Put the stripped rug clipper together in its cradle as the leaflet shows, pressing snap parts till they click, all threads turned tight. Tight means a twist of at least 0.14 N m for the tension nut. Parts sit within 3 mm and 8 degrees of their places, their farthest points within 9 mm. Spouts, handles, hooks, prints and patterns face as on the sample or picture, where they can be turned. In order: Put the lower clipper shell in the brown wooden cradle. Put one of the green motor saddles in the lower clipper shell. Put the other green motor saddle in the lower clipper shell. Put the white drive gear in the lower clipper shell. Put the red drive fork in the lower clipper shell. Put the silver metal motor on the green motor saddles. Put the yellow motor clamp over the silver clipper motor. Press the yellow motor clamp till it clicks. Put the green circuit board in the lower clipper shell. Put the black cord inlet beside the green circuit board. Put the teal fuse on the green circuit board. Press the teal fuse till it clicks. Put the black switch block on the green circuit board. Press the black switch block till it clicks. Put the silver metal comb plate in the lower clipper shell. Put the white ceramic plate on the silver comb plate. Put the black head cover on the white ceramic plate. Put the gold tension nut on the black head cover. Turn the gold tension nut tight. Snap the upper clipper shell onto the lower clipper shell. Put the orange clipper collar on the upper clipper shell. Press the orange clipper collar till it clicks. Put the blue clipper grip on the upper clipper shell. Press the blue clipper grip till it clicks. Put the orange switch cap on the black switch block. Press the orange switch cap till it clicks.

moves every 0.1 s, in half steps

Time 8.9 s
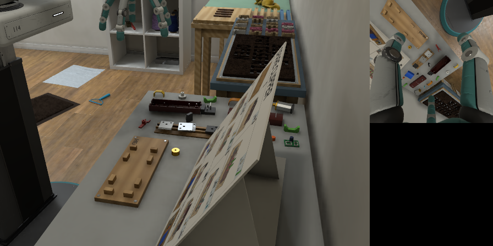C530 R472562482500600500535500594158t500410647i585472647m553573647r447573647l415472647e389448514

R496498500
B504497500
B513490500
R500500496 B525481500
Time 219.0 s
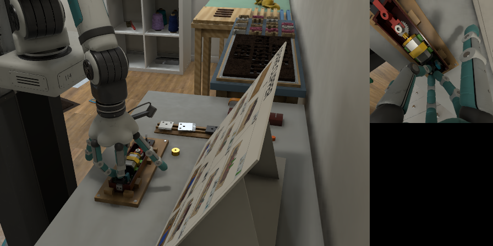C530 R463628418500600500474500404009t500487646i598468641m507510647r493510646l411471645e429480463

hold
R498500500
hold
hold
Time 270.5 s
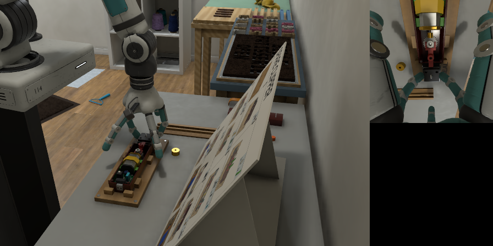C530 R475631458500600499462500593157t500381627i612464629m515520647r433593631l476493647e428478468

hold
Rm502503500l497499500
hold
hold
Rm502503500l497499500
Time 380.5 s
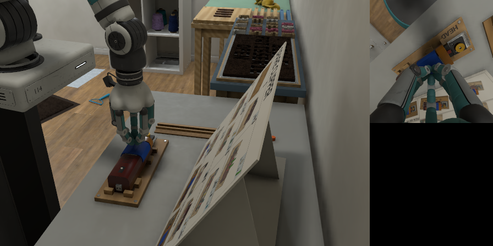C530 R471619439500600500598500479007t500489647i512496647m507510647r493510648l488496647e417474464

R500498502t500499499i523493507m500500499r501500499l477492507
R507498519500490500500t500496499i575476500m502503499r498503499l425475500
R517498539500476500500t500492499i595469483m504506499r496506499l405469483
R529498566500462500500t500493500m504506500
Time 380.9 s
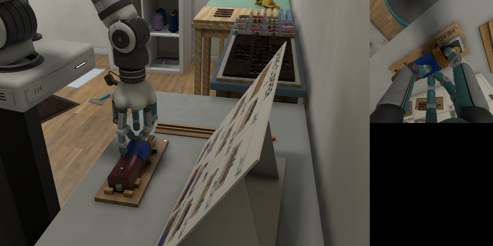C530 R473619443500600500599500487013t500485646i572477653m508511646r491512646l427476653e417474465

R539500589500450498500i536488481l465489481
R547500602502442498500i512496491l489497491
R550498608502438500500i507498493l495498495
R550498610502438500500l494498495
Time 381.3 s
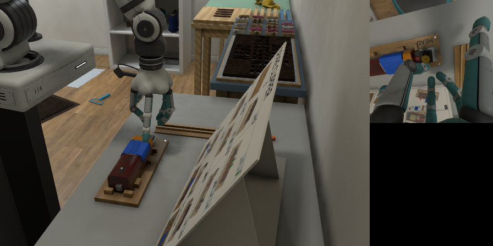C530 R482619464500600499596501527022t500481646i608465633m511515646r489515646l392465633e422475472

R552500608502438500500i504499496
R559500603502440500500i502499498
R569498595502444498500
R585498573502454498500
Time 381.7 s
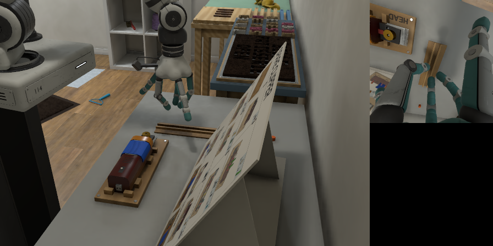C530 R496619487500600499575501566022t500481646i608465634m511516646r489515646l387463629e430479480

R603500546502466498500
R615500517502480500500
R619498495502490500500
R618498483
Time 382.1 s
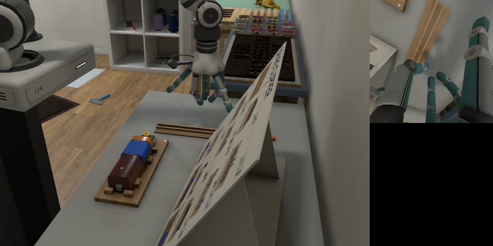C530 R520619493499600500562501578022t500481646i608465634m511516646r489515646l387463629e445488483

R616498479
R616498479
R616500477
R615504470
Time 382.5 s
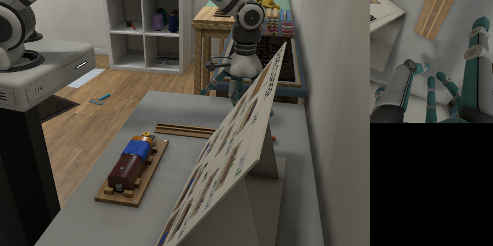C530 R545620488499600500562501579022t500481646i608465634m511516646r489515646l387463629e460503481

R609508460
R583522440
R552534428
R525534438
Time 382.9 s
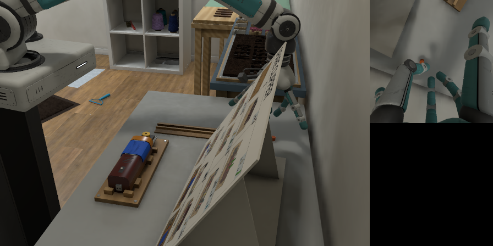C530 R564625476499600500562501578022t500481646i608465634m511516646r489515646l387463629e471521476

R509528463
R501516484
hold
hold
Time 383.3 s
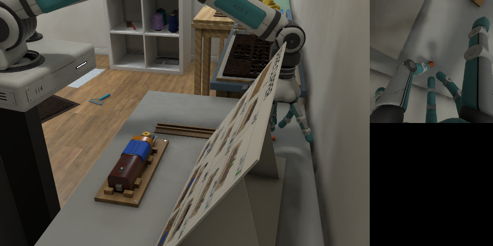C530 R565629471499600500562500578022t500481646i608465634m511516646r489515646l387463629e472524474

hold
hold
hold
R498496500
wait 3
R496512500
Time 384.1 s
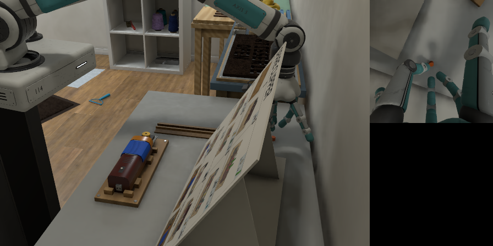C530 R566629471500600500562500578022t500481646i608465634m511516646r489515646l387463629e472524474

R496528500
R498536500
R498532498
R496524498
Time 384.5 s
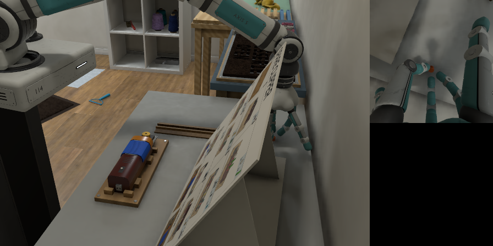C530 R565636471499600500562500578022t500481646i608465634m511516646r489515646l387463629e474528474

R496518498
hold
R498500500
hold
R498498500
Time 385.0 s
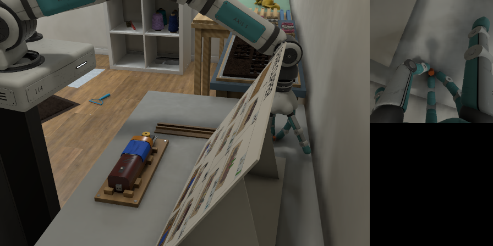C530 R565639472500600500562500578022t500481646i608465634m511516646r489515646l387463629e474529474

Rt500501500i505498495m499499500r501499500
Rt500504500m497496500r503496500
hold
Rt500504500i504499496m497496500r503496500
Rt500504500m497496500r503496500
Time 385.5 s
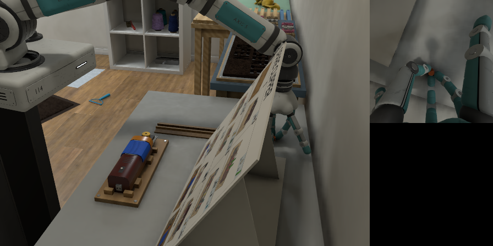C530 R565639472500600500562500578013t500485646i609464632m508512647r491512647l387463629e474529474

Rt500504500m497496500r503496500
Rt500500499m499499499r501499499
Rt500503497i503499498m498497497r502497497l501501501
Rt500507496i500501500m496495496r504495496l504501504
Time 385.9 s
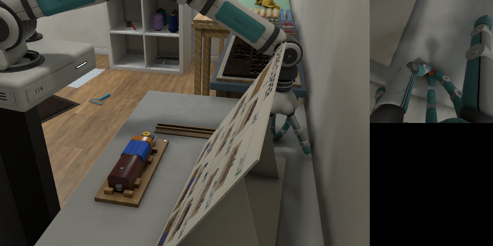C530 R565639472500600500562500578011t500486646i610464632m508510646r492510646l388464630e474529474

Rt500509496i496501503m496494496r505494496l506502505
R498494500t500508496i494502505l506502505
R496474504i494502505l506502505
R495450512i494502505r504494496l506502505
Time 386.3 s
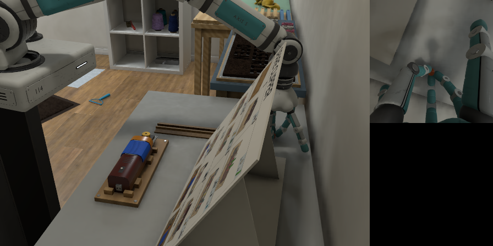C530 R565635472500600500562500578010t500487646i604466637m508510646r493510646l395466636e474528474

R489426535i494502504m495494496l506502505
R480416559i494502504l506502504
R449426566
R416446556i495502503
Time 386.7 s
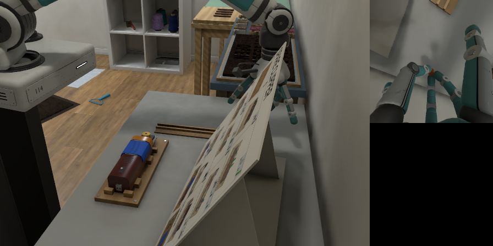C530 R558620484500600500562500578009t500487646i598468641m507510646r493510646l402468641e468514479

R391468540500500500500l504501502
R380484529i496501502l505502503
R376494521i496501502l505502503
R376498519
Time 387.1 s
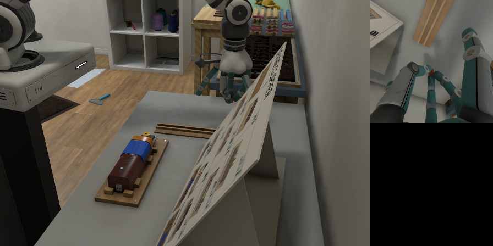C530 R533617490501600500562500578009t500487646i593470643m507510646r493510646l406470643e452495482

R376498519i497501501l503501501
R377498515
R376498501500504502500i497501501l502500501
R379498479500508502500l502501501
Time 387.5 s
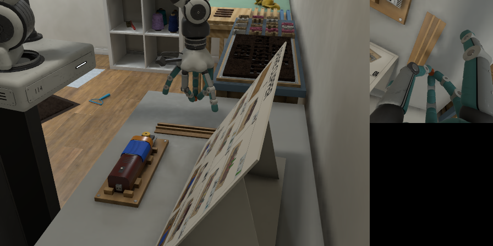C530 R506617492501600500564500577009t500487646i590471645m507510646r493510646l409470644e437483482

R394498448500514502500
R412500421500520500500
R429500400500522500500
R444498390500524502500
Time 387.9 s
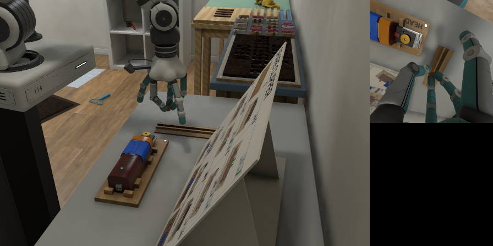C530 R488617474501600500574499567009t500487646i589471645m507510646r493510646l410471645e424476476

R450498384500526502500
R452498384500526502500
R454498384498524500500
R452498384498524500500
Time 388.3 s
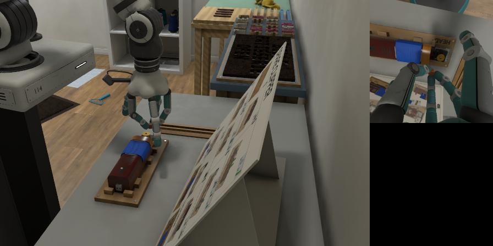C530 R478617450501600500586499552009t500487646i589471645m507510646r493510646l410471645e418474469

R453498382498524500500
R453498382498526502500
R456500386498524502500
R460500397498522502500
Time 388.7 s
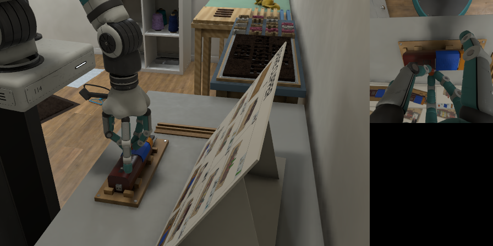C530 R469617426500600501594499535009t500487646i589471645m507510646r493510646l410471645e416474461

R470506424498516500500
R481512452498510500500
R494510479
R498502494
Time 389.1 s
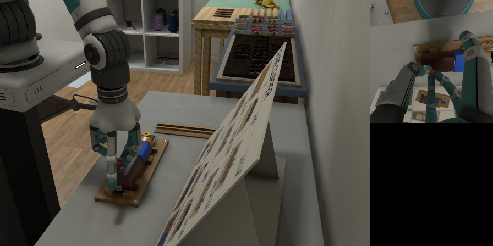C530 R465619417500600500596500529009t500487646i589471645m507510646r493510646l410471645e416476456

hold
hold
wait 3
R500500500
hold
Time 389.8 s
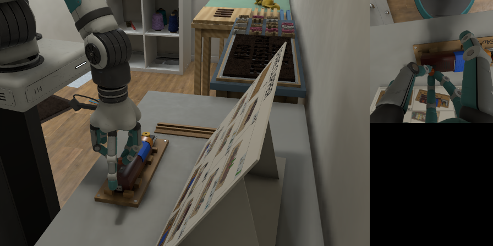C530 R466619417500600500596500529009t500487646i589471645m507510646r493510646l410471645e416476456

hold
hold
R498504500
R498508498
R500510498
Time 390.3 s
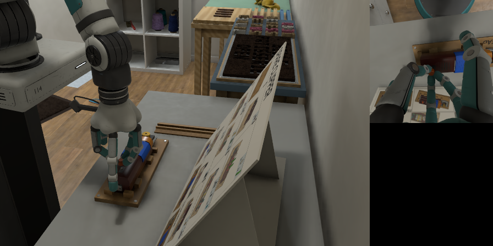C530 R466620417500600500596500529009t500487646i589471645m507510646r493510646l410471645e417476455

R500510500
R498510502
R496510500
R498506500
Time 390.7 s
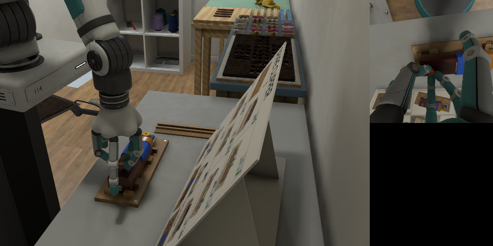C530 R466623417500600500596500529009t500487646i589471645m507510646r493510646l410471645e419477454

R498504500
hold
hold
hold
Rt500504498m498497498r502498498
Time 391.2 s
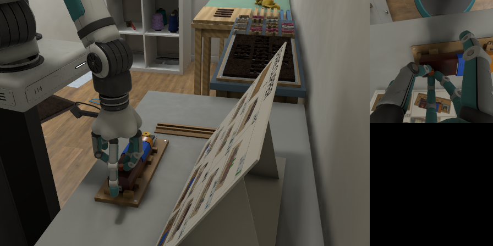C530 R466623417500600500596500529009t500487646i589471645m507510646r493510646l410471645e419477453

Rt500501500m500499500r500499500
Rt500499500m500501500r500501500
Rm500501500
Rt500499499m501501499r500501499
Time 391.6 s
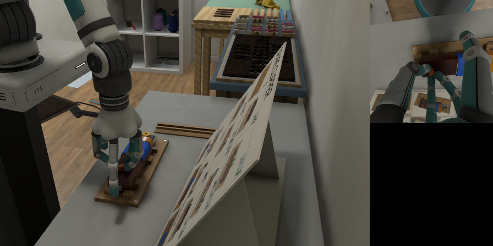C530 R466623417500600500596500529013t500485646i589471645m508512647r492511647l410471645e419477453

Rt500499500r499501500
Rt500496500m502503500r497503500
hold
Ri509497495m502503500r498503500l491497495
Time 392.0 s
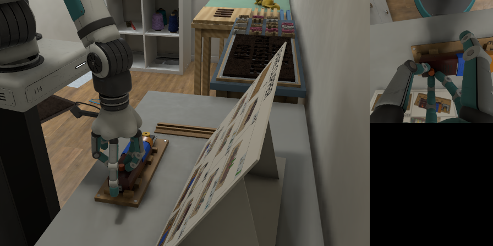C530 R466623417500600500596500529019t500482646i589471645m510514646r490514646l410471645e419477453

Ri516495491l487495492
Ri516495490m501501500l485495490
Ri514495490l487496491
R498490500i509497492l491497493
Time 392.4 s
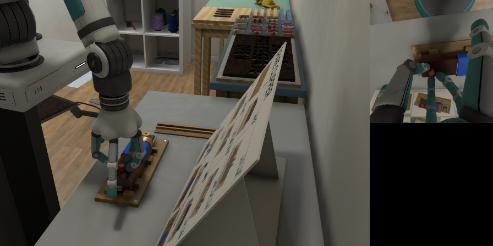C530 R466623417500600500596500529021t500481646i608465634m511515646r489515646l394466634e419477453

R498480500i506498494l493498495
R498474500i504499497l495498496
R498474500
R498480500
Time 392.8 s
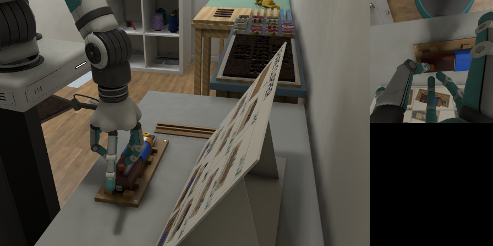C530 R466618417500600499596500529021t500481646i613463629m511515646r489515646l387463630e416476456

R498490500
hold
hold
R498502500t500503500m499498500r502498500
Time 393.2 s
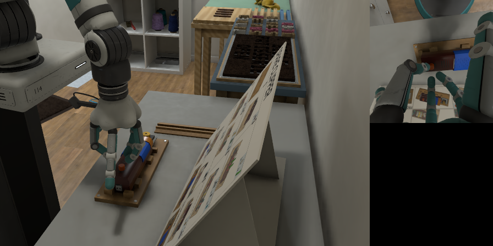C530 R466618417500600500596500529021t500481646i613464629m511515646r489515646l387463629e416475456

R498504500t500504500m498497500r503497500
R498504500t500504500r503496500
R498504500t500504500m497497500r503496500
R498504500t500504500m497497500r503496500
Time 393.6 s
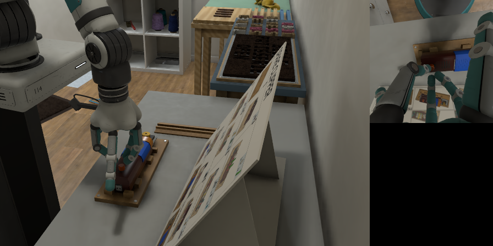C530 R466619417500600500596500529012t500486646i613464629m508512646r492511647l387463629e416476456

R498504500t500504500m497497500r503496500
R498504500t500504500m497496500r503496500
R498504500t500504500m497496500r503495500
R498504500t500504500m497496500r505494502
